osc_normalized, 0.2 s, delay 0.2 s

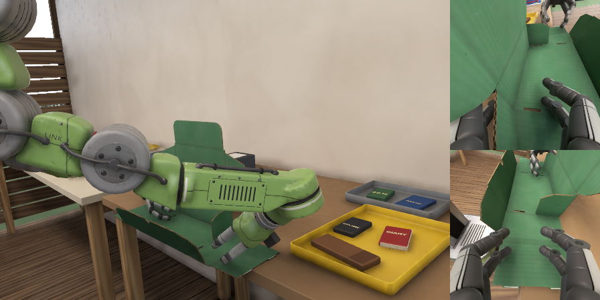R 467 -220 43, 2 77 -64, 98 10 15, 50, tips 18 -33 147, 18 34 147, -18 33 147, -18 -33 147. L 531 100 37, 26 -83 -50, -96 -18 -19, 56, tips 18 36 147, 18 -35 146, -18 -36 147, -18 37 146. Base. Camera -13 -784 406, 64 75 -20, 75 -66 -7

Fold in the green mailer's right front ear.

[-0.128, 0.104, 0.000, 0.000, 0.000, 0.000, 0.21, 0.000, 0.000, 0.000, 0.000, 0.000, 0.000, 0.000, 0.000, 0.000, 0.000, 0.000, 0.000, -0.004, 0.002, 0.002, 0.000, 0.000, 0.000, 0.15, 0.000, 0.000, 0.000, 0.000, 0.000, 0.000, 0.000, 0.000, 0.000, 0.000, 0.000, 0.000, 0.000, 0.000, 0.000]
